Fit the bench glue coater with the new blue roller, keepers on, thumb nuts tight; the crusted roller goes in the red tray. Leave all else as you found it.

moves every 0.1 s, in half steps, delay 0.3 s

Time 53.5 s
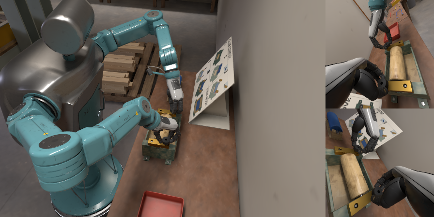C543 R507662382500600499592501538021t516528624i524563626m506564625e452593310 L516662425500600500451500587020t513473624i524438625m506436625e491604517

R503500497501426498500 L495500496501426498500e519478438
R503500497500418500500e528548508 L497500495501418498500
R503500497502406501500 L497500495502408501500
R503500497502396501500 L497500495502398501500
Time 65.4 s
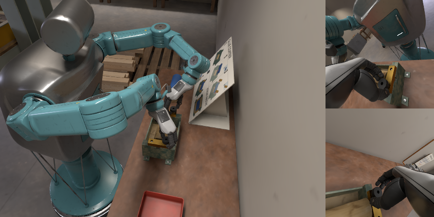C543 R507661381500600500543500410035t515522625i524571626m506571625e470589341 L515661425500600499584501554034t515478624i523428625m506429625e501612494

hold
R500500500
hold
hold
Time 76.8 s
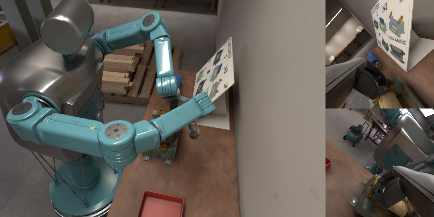C543 R507661381500600500405500531021t515530624i523564624m506565625e475612338 L515661425500600501481501402020t516470624i524434626m506437624e493589464

R499498502500502500500t500499500i500502500m500501500 Lt500501500i500499500m500499500
R500500503500512500500t500499500i500502500m500502500 L503500497500512500500t501502500i500499500m500499500
R500500500500552500500t500499500i500503500m500503500 L503500497500552500500t501502500i500498500m500498500
R500500500500592500500t499498499m500503500e466496423 L503500497498592499500t500505500i500496500m500495500
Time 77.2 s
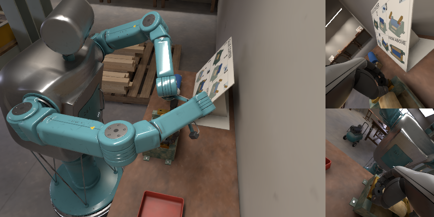C543 R507661381500600500405500531023t515528624i523565624m506566625e475612337 L515661425500600500481500402022t515471624i524432626m506436625e493589464

R498500499500612500500i499500500 L501500498498612499500i500497499m501494500e495470561
R500500500500616500500t500497500i500501500m500502500 L500500500500616500500i500499499m501494500
R501498498501616498500e434482411 L500498500500614500500m501497500
R500500500501616498500i501502501 L500498500497612500500t500501500m501500500
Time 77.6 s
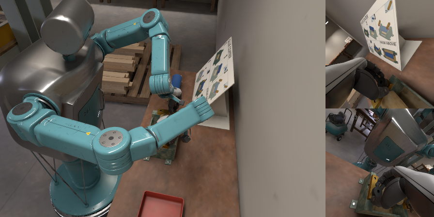C543 R507661381500600499421500561028t515526624i523568624m506569625e472612330 L516661424500600500449500414028t516474624i524429626m505432625e493586468

R500498500501614498500i500502501m501500500e434460438 L499500502497612500500m500502500e493506607
R500500500503608500500e443440462 L500502503500608500500
R500498500503594500500i500501500 L500500503500592500500
R500498500501580498500e470428504 L502498501498578499500
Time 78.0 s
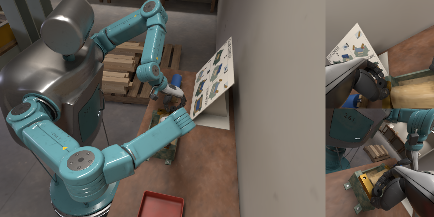C543 R507661381500600498492502600032t515523624i524569625m506571625e459608312 L516661424500600500402500480034t515477624i524428625m507427625e493583486

R500498500501572498500 L502500501499570502500
R499500502501568498500e492446522 L502500501499568502500e488514545
R499500502502568501500e504482514 L502500501500568500500
R500500500502568501500e512504508 L502500501500568500500
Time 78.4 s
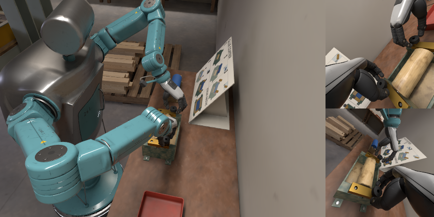C543 R507661381500600499558501582033t515523624i524571625m507571625e450595308 L515661424500600500412500548034t515477624i524428625m506429625e490587505

R503500500501570498500 L502500501500568500500e505536522
R503500500500572497500 L503500500500570500500
R503498503500574500500 L502500501500574500500
R502500501500578500500 L500500500497578500500
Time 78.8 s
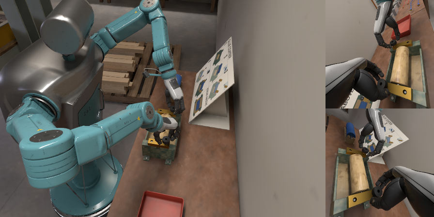C543 R507661381499600500589501545034t515523624i524571625m507571625e450589311 L515661424500600501445499584034t515477624i524428625m506429625e488589512

R500500500500586500500e543478573 L499500502497588500500
R500500500500596500500 L499500502498598499500
R503498500500606500500e546484594 L498500499498606499500e535540435
R501500498500612500500 L500502497500612500500
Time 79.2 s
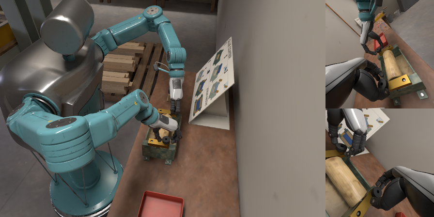C543 R507661381500600500600500493034t515523624i524571625m507571625e456586319 L515661424500600501494499600034t515477624i524428625m506429625e492601514

R500500500499614502500 L500500500500616500500e530518397
R499502502499614502500 L500500500501616498500
R499502502500616500500e529522567 L500500500500616497500e513502390
R500502500500610500500 L501502498501610498500
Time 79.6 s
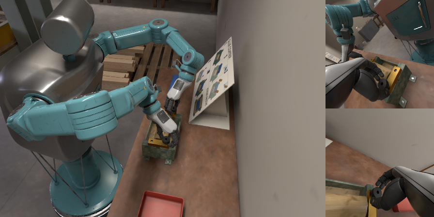C543 R508661381500600501569500428034t515523624i524571625m507571625e465584337 L515661425500600500563500578034t515477624i524428625m506429625e499611502

R500500500500572500500 L501500498503574497500
R500500500500528500500 L500500500503530497500
L500500503503506497500
hold
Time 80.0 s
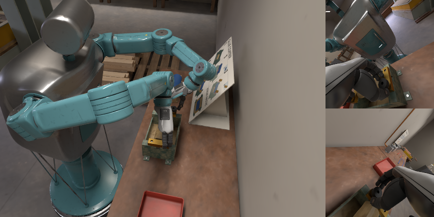C543 R507661381500600500494500400034t515523624i524571625m507571625e472588351 L515661425499600499600501507034t515477624i524428625m506429625e502613480

R500500500500500500500
R500500500
hold
Rt500504500i500496500m500495500 Lt500495500i500504500m500504500
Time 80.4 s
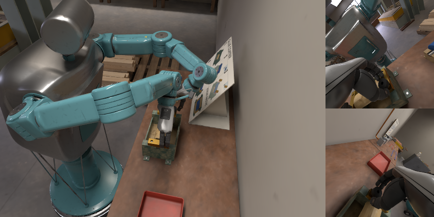C543 R507661381500600500481500402034t515523624i524571625m507571625e473589352 L515661425500600500600500493034t515477624i524428625m506429625e502613477

R501502498500498500500t500510500i500490500m500490500 Lt500490500i500510500m500510500
Rt500504500i500498500m500498500 Lt500497500i499501500m500501500
Rt501511498i499497499m499497498 L500500500500498500500t500492498i499501499m500501499
R498500499500478500500t502519494i499495497m499494496 L498500499500478500500t501484495i499504498m500504497
R498500499500434500500t502521493i499492497m499492496 L498500499500434500500t502478493i499508498m500508497e500496558
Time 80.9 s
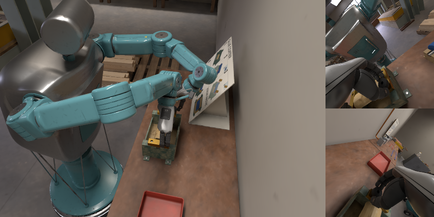C543 R507661381500600500481500402026t515526624i524567625m507566625e473589352 L516661425500600500600500493026t515474625i524433625m506433625e502613477

R498500499500400500500t501522493i499491498m500490497e477470459 L497498500500400500500t502480493
R498498499500386500500 L496498499500386503500t503478493i499509498m499509497
R500498497500384500500 L496498499500384503500e479490611
R500500497500384500500 L497498497499384502500
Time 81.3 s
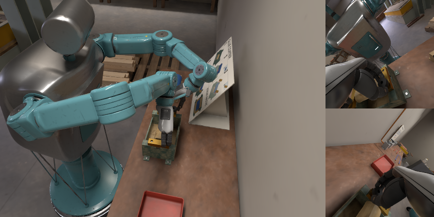C543 R508661382500600501502501400022t516528624i523564624m506565624e472588350 L516661425501600500599499514022t515472624i524434624m507435624e502612482

R500500497500386500500e456498407 L497498497499384502500e465466593
R500500497500388500500 L497498497499386502500
R498500496501394498500 L497500497499394502500e463434550
R498500496501410498500 L498500496497410500500
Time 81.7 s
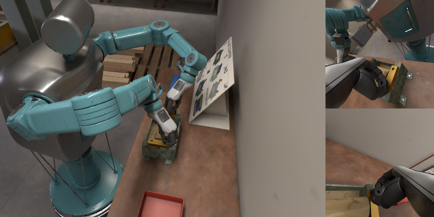C543 R507661382500600500574501433021t516528624i523563625m506564625e465584335 L516661425501600502558498582021t514472624i524435624m506435624e498610503

R500500497500424500500e462516443 L498500496497424500500
R500500497500430500500 L498500496499430502500
R501500496500430500500e469504468 L495500496500432500500e489454485
R501500496500430500500 L495500496500432500500t506477493e500488487
